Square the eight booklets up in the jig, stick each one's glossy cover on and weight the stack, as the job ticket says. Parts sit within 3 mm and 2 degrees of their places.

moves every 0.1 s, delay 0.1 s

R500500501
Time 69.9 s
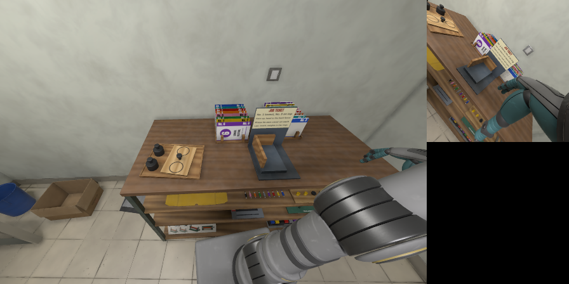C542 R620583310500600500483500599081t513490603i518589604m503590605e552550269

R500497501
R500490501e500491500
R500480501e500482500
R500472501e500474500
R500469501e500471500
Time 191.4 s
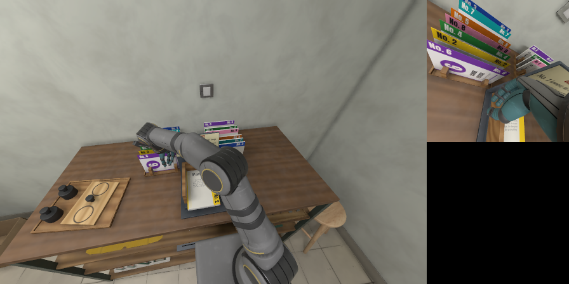C542 R443628359490596474533528590013t513526604i518551606m504552605e506564299

R466492544523473496500
R471493549522473498500e487521512
R477494549521475499500e493518513
R481495546518477501500
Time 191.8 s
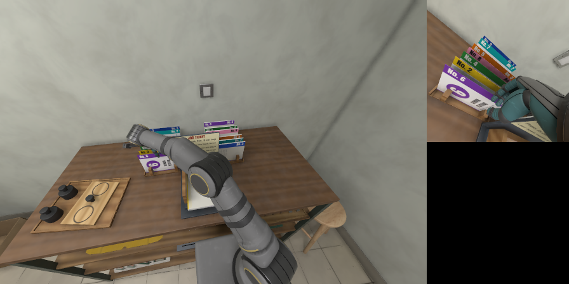C542 R432626373500600496505504600013t513526604i518551606m504552605e498571302

R486496538515482501500
R491498529511487502500
R496499518507492501500
hold
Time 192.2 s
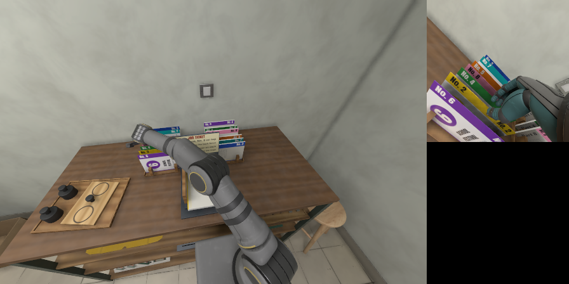C542 R430628386498599512486488598013t513526604i518551606m504552605e499579307

R501499504
hold
hold
hold
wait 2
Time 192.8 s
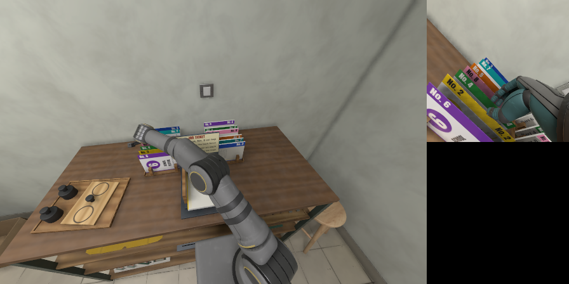C542 R430628388498599514484486598013t513526604i518551606m504552605e499579308

hold
R502499500
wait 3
R501506501
R501514501
R501520501
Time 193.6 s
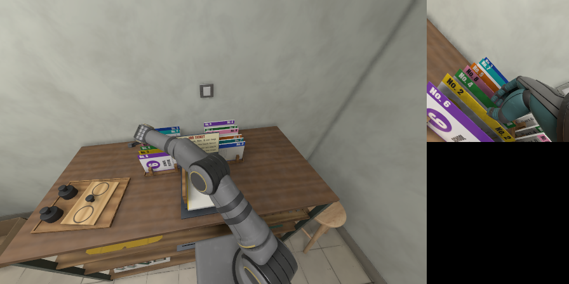C542 R430629388498599514484486598013t513526604i518551606m504552605e500579308

R501522500
R501522500
R501519500
R501513500
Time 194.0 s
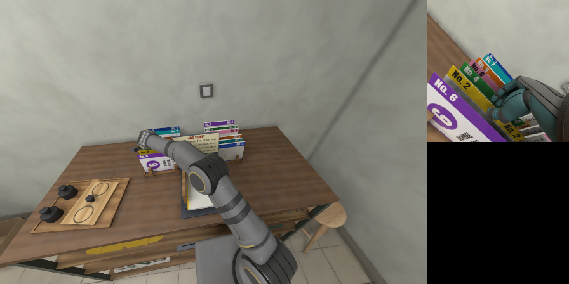C542 R430636388498599514484486598013t513526604i518551606m504552605e499580308

hold
hold
hold
hold
Rt500502500i500497500m500498500
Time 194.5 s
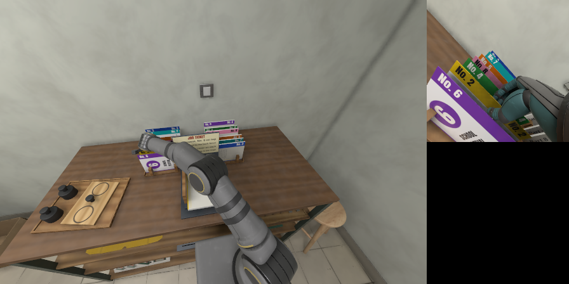C542 R430638388498599514484486598013t513526604i518551606m504552605e499581309

Rt500504500i500494500m500496500
hold
Rt500504500i500494499m499496500
Rt500504500i500495499m499496500
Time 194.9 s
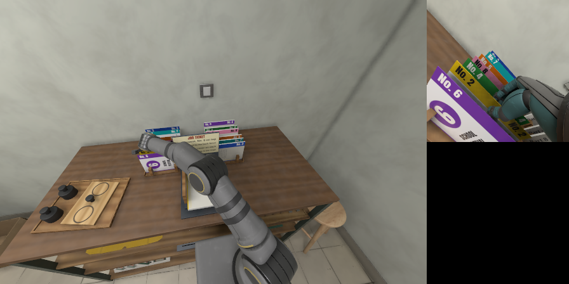C542 R430638388498599514484486598005t513530604i518546606m504548605e499581309

Ri500496500m500496500
Rt500504500m500495500
Rt500507498i499495498m500498499
Rt502521490i498485492m501494496
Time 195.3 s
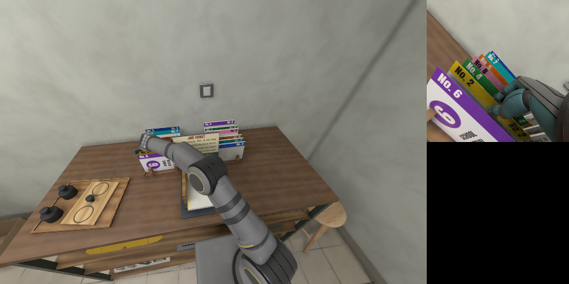C542 R430638388498599514484486598000t513532605i518543606m503544605e498581309

Rt505534479i498477485m501490493
R501498500t506535476i498476484m501489493
R501489500t505535477i497474484m500488493
R501478500t505534477
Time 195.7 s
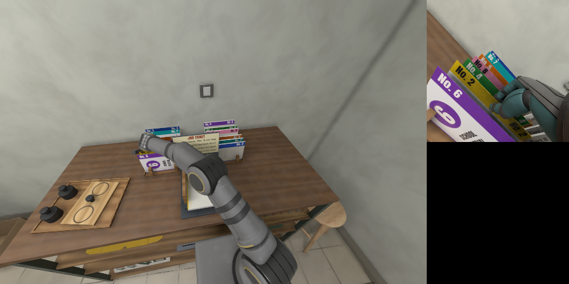C542 R430638388498599514484486598000t513536603i517542605m503543604e499581309

R502463500
R501450499i497474483
R498439495503499501500
R494431489506499501500
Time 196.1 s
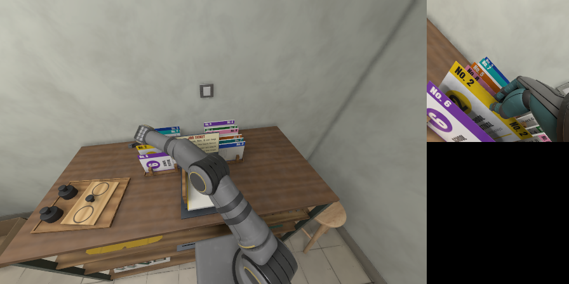C542 R430627388498599514484486598000t513536603i518542605m505543604e499579308

R490426479510499502500
R487427472512499502500
R486437467511501502500
R487452465509502502500
